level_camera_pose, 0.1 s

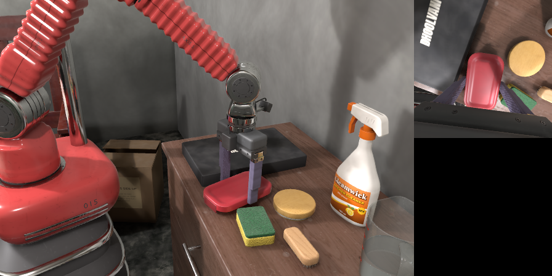R 77 538 768, -1 100 0, 57 0 -82, 97. Camera 1373, 0 46 89, 100 0 0
R519634442499600500557500418097

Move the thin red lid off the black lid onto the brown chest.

R519635442499600500557500418093
